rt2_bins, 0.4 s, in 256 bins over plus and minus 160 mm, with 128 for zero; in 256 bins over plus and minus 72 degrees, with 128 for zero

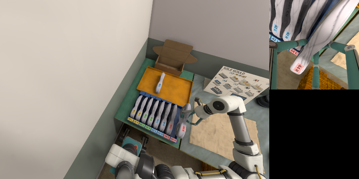R 476 -287 187, -16 13 -98, 3 -99 -14, 22, tips 0 -25 198, 8 11 196, -8 11 196. Base. Camera 226 17 904, 40 19 -90, 41 -91 -1

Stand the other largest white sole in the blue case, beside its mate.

0 128 128 78 126 127 129 244 128 128 128 128 128 128 128 128 128 128 128 128
